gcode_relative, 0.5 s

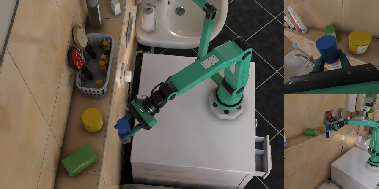R 587 -37 507, 91 -6 -40, -6 -100 0, 41. Camera 880 459 1969, -27 -35 -90, -78 63 -1

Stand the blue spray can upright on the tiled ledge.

G91 G1 X68.0 Y-37.2 Z32.6 A-0.1 B0.1 C-2.6 S36.2
